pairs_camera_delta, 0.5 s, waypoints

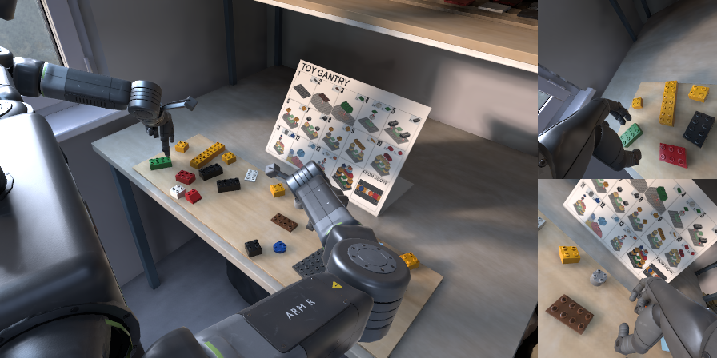R 127 100 935, 0 77 63, 59 -51 63, 26, tips 16 18 107, 17 76 108, 6 44 74, -10 40 66, -22 39 59. L -286 -95 1072, -1 78 63, 15 62 -77, 53, tips 15 -13 124, 24 -81 125, 6 -81 125, -10 -40 66, -22 -39 60. Base. Camera 705, 0 -78 -63

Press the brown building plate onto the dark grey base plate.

R: position x=-80 y=-10 z=+9 rotation rx=-0.1 ry=+2.3 rz=+1.8 thumb thumb_x=+0 thumb_y=+0 thumb_z=+0 index index_x=+0 index_y=+0 index_z=-1 ring ring_x=+0 ring_y=+0 ring_z=+0 little little_x=+0 little_y=+0 little_z=+0 | L: position x=-40 y=+12 z=+44 rotation rx=+0.0 ry=-6.2 rz=-5.6 thumb thumb_x=+0 thumb_y=+0 thumb_z=+0 index index_x=+0 index_y=+0 index_z=+0 middle middle_x=+0 middle_y=+0 middle_z=+1 ring ring_x=+0 ring_y=+0 ring_z=+0 little little_x=+0 little_y=+1 little_z=-1 | base forward=+0 left=+0 turn_left=+0.0
